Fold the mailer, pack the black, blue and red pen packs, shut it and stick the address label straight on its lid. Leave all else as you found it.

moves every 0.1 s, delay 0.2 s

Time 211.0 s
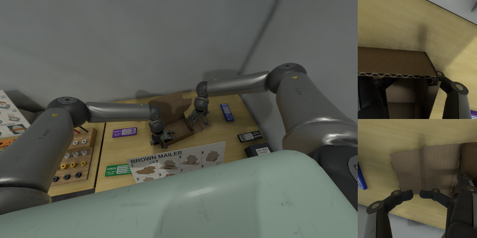C558 R536675363514596524410523462012t500483627i523589640m500513627r477589639e586567330 L469689323497600499410497456019t500519629i523397629m500482631r477397628e413577304 E488558

R501504500i500508492m500501500r500509492 Li500501501m500495507r500501500
Ri500507493r500506494 Li500502502
Lr500502502
Lr500503503
Ri500502498r500501499 Lm500495507r500503502
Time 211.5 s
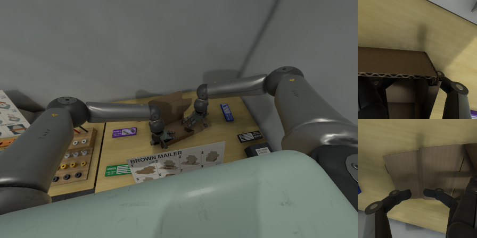C558 R536679363511597522410519461022t500479628i523605627m500519631r477607625e586569329 L469689323497600499410497456019t500519629i523397629m500482631r477397629e413577303 E488558

Ri500500499r500498502 Lr500502501
Ri500499501m500501500r500497503 Lr500502502
R505498502497499503500t500498500i500499500m500503500r500497503 Lr500503503
R511497505494499507500t500499500i500501498m500501500r500498502 Lm500496506r500503502
R515497507493499509500t500496500i500499501m500503500r500498502 Lr500501500
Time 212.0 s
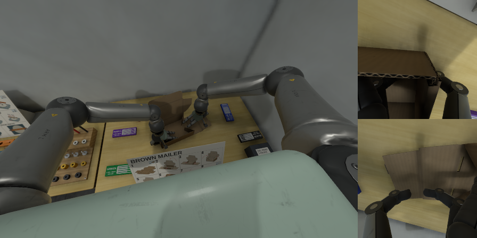C558 R536679363511597522410519461023t500479629i523606625m500519631r477607625e586569329 L469689323498600499410497456019t500519629i523397629m500482631r477398630e413577303 E488558

R517498508492499509500t500499500i500499501m500501500r500497502 Lr500502501
R517500508491499509500t500496500i500499502m500504500r500498502 Lr500503502
R516502508490499510500t500499500i500499502m500501500 Lr500503501
R516508508489499510500t500497501m500503500 Lr500498497
R515514507489499509500t500494501m500506500 Li500501501r500498496
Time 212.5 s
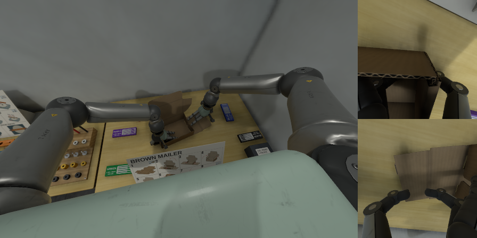C558 R543678366496600509409500458028t500476628i523603628m500522631r477603629e597567324 L469689323498600499410498456019t500519629i523398629m500482631r477399630e413577303 E488558

R509519504491499507500t500493501e488509504 Lm500497506r500498496
R501522500495499504500t500495500 Lr500502500
R493516497498500501500 Lr500502499
R490506495 Lr500501498
R490497495500500501500 Lr500500497
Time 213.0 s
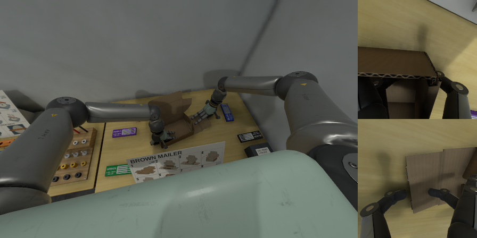C558 R549685368482598492411480458040t500470629i523602630m500528631r477603629e594571324 L469689323497600499410497456019t500519629i523397629m500482631r477398630e413577303 E488558

R491493495499500503500t500502501m500499500 Lr500499496
R492490496499500503500t500502500m500498500 Lt500490494r500498496
R492489496501500503500m500499500 Lm500498506r500497495
R493490496503500501500t500504500m500496500 Lr500496494
R494492496504500500500t500503499i500501499m500496498r500499501 Lr500495493
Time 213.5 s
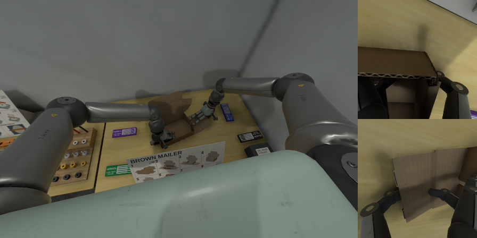C558 R545686366479597490412477459042t500469629i523601630m500529631r477603629e595572324 L469689323498600499410498456019t500519629i523397629m500482631r477398630e413577303 E488558

R494494497504500498500t500507498i500499501m500490496r500496503 Lr500494492
R495495497503500497500t500510495i500496503m500484492r500494505 Lm500498505r500493491
R495495498504500497500t500511495i500494505m500485493r500494505 Lr500493491
R496495498504501497500t500511495i500493505m500486493r500494505 Lr500500499
R496495498504501497500t500505498i500494505m500495499r500494505 Lr500503503
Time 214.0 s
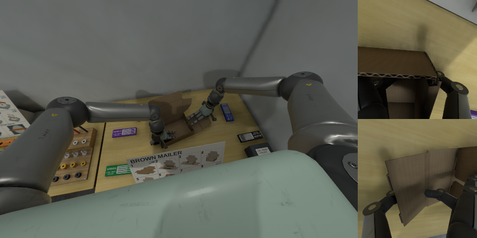C558 R541682365480598496412480457025t500476627i523599632m500518627r477599632e598570323 L469689323497600499410497456019t500519629i523397629m500482631r477395627e413577303 E488558

R497495498504500496500t500504498i500493505m500497500r500493505 Lm500499505
R498496498504500496500t500501500i500493504m500502503r500493504 Lr500503503
R498496498503500496500t500503499i500495503m500498500r500496503
R499497498503501497500t500503498i500496502r500496503 Lr500502502
R499497499503501497500t500515495i500495502m500486494r500496502 Lr500502501
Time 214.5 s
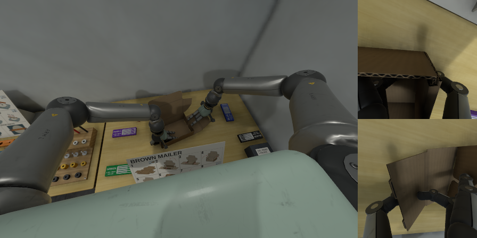C558 R540680364486599504411489457006t500483625i523589640m500507623r477589640e598568323 L469689323497600499410497456019t500519629i523397629m500482631r477397629e413577303 E488558

R500497499502500497500m500486495r500501499
R501497499502500497500t500514495i500496502m500485494r500502498 Lr500503502
R502498499502500498500t500514493i500496502m500482490r500499500 Lm500500505r500504503
Rt500514492m500480488r500496502
R501499499m500480487r500495503
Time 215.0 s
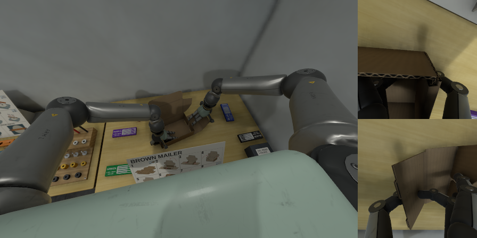C558 R540678364491599509410495457003t500487627i523581643m500508626r477586642e598568324 L469689323498600499410497456019t500519629i523397629m500482631r477398630e413577303 E488558

Rm500479486r500495502 Lr500499498
Lr500498497
Lr500498497
Rr500498501 Lr500498497
Lr500503501
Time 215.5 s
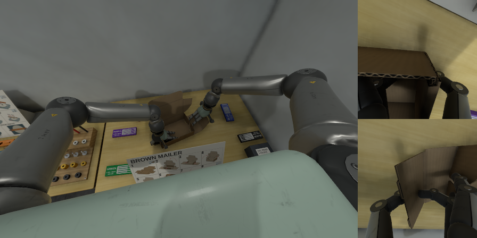C558 R540678364491599509410496457002t500488628i523578645m500509627r477579645e598568323 L469689323498600500410498457019t500519629i523398629m500482631r477399630e413577303 E488558

Lr500503500
Lt500489494r500502500
R501499499501500498500 Lm500501505r500499496
R497494497505501493500 Lr500498496
R492489495510502488500 Lm500501504r500496495
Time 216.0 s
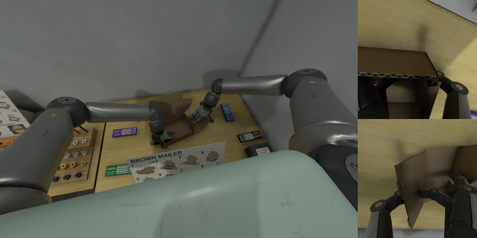C558 R540678364491599509410496457002t500488628i523578645m500509627r477577645e598568323 L469689323498600499410498457019t500519629i523398629m500482631r477399629e413577303 E488558

R487485493512503486500
R485483492512503486500e465494517 Lr500494494
R484483492510502488500 Lt500489493
R482484491508502491500t500514492m500479485e462491515
R481487491504501498500e474488510 Li500501501r500494495
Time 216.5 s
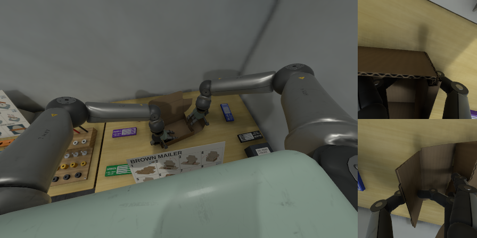C558 R535672361511596525409520462001t500489628i523577645m500507627r477577646e588566329 L469689323498600500410498457018t500519629i523398629m500483631r477401631e413577303 E488558

R481489490500499504500e491489504 Lm500496504
R481492489497498507500e502496500 Lt500493495m500495505
R479495488496498508500m500479482 Lm500493505r500498498
R478500486496499507500 Lt500495497i500503503
R476505485497499506500 Lt500496497m500492506r500499499
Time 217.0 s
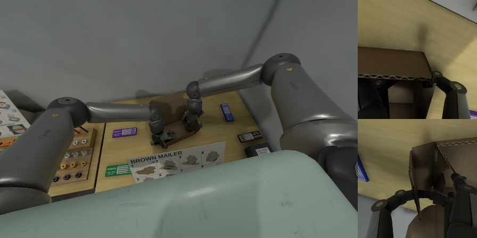C558 R525665357512595530410523463000t500490627i523577645m500506628r477577646e579561333 L469690323497600499410497456010t500515627i523396628m500487629r477397628e413578303 E488558

R476508484497499506500 Lm500491506
R480510484497499506500t500511495m500484490 Lt500497497i500502501m500490506r500499500
R493509490496499506500t500504499m500493497 Lt500498498m500490506
R503504496495498508500t500500501m500498498 Lt500499499m500489507r500498499
R509501501495498509500t500499501 Lt500499499i500503503m500488507r500499500
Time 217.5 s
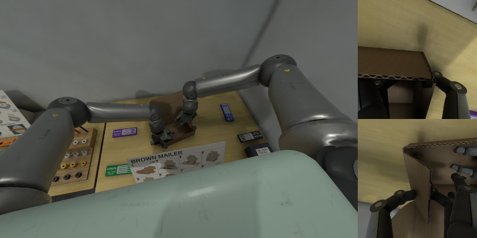C558 R514664352502596526409513460003t500489626i523578645m500509631r477577646e577563333 L469690323497600499410497457010t500515627i523396628m500486629r477395627e414578303 E488558

R512499503496498509500t500500501 Lt500500499i500502502m500487507r500498498
R513496504495498510500t500499501 Li500503503r500499499
R513493504494498511500t500497502m500498497 Lt500501500i500502502m500486508r500502502
R513490504493497513500t500492503i500505498m500504498r500505498 Lm500485508r500504504
R512486504493497514500t500495502i500510495m500503498r500511495e532494482 Lt500501501i500502502m500484508
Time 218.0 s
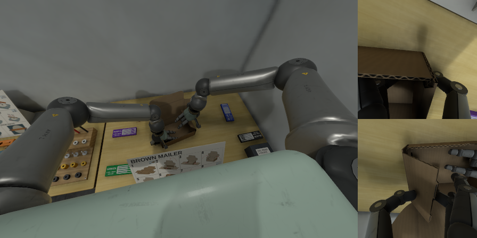C558 R517664352487597518410496457004t500489625i523578645m500511631r477577646e592562328 L469689323497600499410497457012t500516627i523396628m500486629r477393625e413578303 E488558

R512485505493497514500t500493502i500512493m500506500r500512493e528493483 Lt500501501
R512486506493497514500i500512493m500503501r500511493 Lt500502501m500483508
R516491508491498514500t500492502i500512492m500505502r500510493 Lt500502501r500504503
R521496510489500515500t500498501i500510492m500503502r500511492 Lm500483508
R524498512489501515500t500498500i500507494m500505501r500509493 Lr500504503
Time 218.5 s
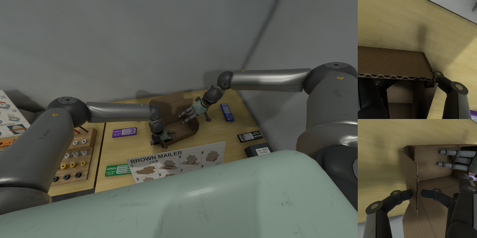C558 R523657355462593504417468454016t500481629i523590639m500515629r477589640e608560318 L469689323497600499410497457014t500517628i523396628m500485629r477395627e413577303 E488558

R526500512489502515500t500501499i500506495m500502500r500507495 Lm500484508
R528503512489502516500t500500499m500502500
R531506512491503517500t500503500m500499500r500503498 Lm500484508r500504503
R536514513495505516500t500504499i500499500m500497499r500500499
R538523511498507516500t500502500i500500499m500499500r500500499 Lm500485509r500503503
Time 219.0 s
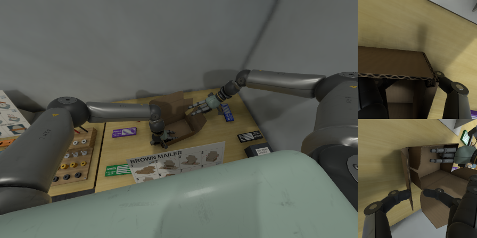C558 R536656360437577488430438465024t500478629i523602630m500519630r477602630e615563312 L469689323497600499410497457018t500519628i523396628m500482630r477397628e413577304 E488558

R526536502500507513500i500501499 Lr500504505
R509542493501506509500t500503499i500499501m500494498r500501499 Li500502501r500505505
R500529492500504505500t500500501i500501500m500499501r500504497 Lr500504504
R498510496t500501500m500499500 Li500504502r500503503
Rt500505498i500496503m500494497r500502499 Li500505504
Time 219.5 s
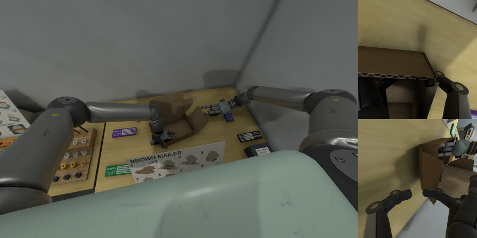C558 R551670364419558492446420474018t500481628i523602629m500517630r477598633e615576308 L469689323497600499410497456018t500519628i523397629m500483631r477397629e413577303 E488558

Rt500501500i500499500m500499500r500502498 Li500505503m500485508
R497500499500500500500t500498501i500501499m500504502 Li500505504r500504503
R487499494500500501500m500506502 Li500503502
R477498488499501502500t500498501m500503501r500503497 Li500503503m500485508r500503502
R472497485499501502500t500496500m500505500r500503497 Lr500502502
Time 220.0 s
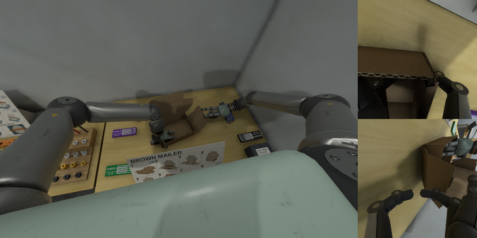C558 R550673363418556493447419475014t500483628i523601630m500514630r477601631e615578307 L469689323497600499410497456018t500519629i523399630m500483631r477398630e413577304 E488558

R472497485499501502500t500499500m500501500e502501497
R473496487499500501500t500496500m500505500 Lr500502502
R474495488499499500500t500499500m500502500
R475494488499498499500t500496500m500506500 Li500504504r500501501
R476495488499498498500t500499500m500503500
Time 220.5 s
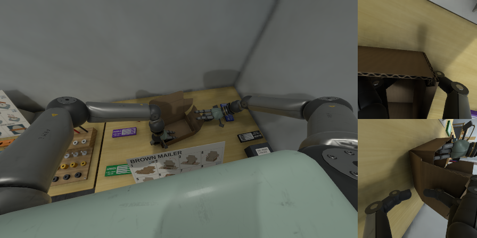C558 R537672356416554493449417477023t500479629i523603629m500519630r477600631e616579305 L469689324497600499410497456018t500519629i523399630m500483631r477398629e413577304 E488558

R477496489500498497500t500496500i500499501m500506500
R478497490501497495500t500498500m500503500 Li500502502r500502502
R479498491502497492500t500495501m500507501 Lr500503502
R481499491502497490500t500495500m500507501 Li500501501
R486500493503497487500m500508501 Lr500501501
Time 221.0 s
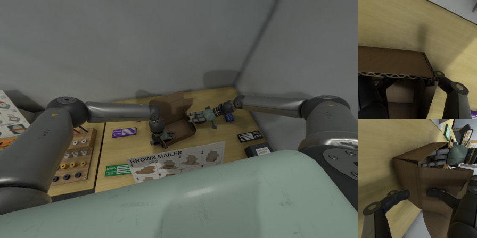C558 R524670350419558490446420476031t500476628i523603629m500525630r477600631e615579307 L469689323497600499410497456018t500519629i523398630m500483631r477398629e413577304 E488558

R490502495505498483500t500497500m500507502 Lr500501501
R493504496507499481500 Lm500486507
R495505497507499481500m500504503 Li500501501
R496507497507499482500m500503503 Lr500504503
R496508498507499483500m500501502e482495516 Li500500499
